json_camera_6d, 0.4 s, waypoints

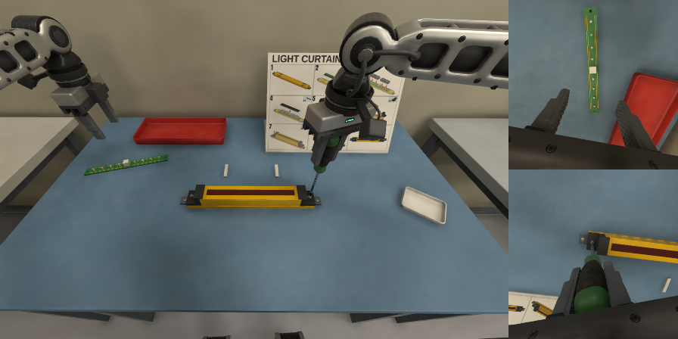R 149 -28 415, 0 66 75, -94 26 -23, 29. L -401 -117 528, 0 66 75, 0 -75 66, 63. Base. Head -2 49. Camera 471, 0 -66 -75
{"right": {"position": [0.149, -0.028, 0.415], "rotation": [0.343, 0.704, -0.622, -0.939, 0.256, -0.228], "gripper": 0.029}, "left": {"position": [-0.401, -0.117, 0.528], "rotation": [-1.000, -0.003, 0.002, 0.004, -0.753, 0.658], "gripper": 0.063}, "base": [0.000, 0.000, 0.000], "head": [-0.042, 0.850]}

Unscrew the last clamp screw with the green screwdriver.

{"right": {"position": [0.150, -0.028, 0.415], "rotation": [-0.551, 0.624, -0.554, -0.834, -0.412, 0.366], "gripper": 0.019}, "left": {"position": [-0.401, -0.117, 0.528], "rotation": [-1.000, -0.003, 0.002, 0.004, -0.753, 0.658], "gripper": 0.063}, "base": [0.000, 0.000, 0.000], "head": [-0.042, 0.849]}
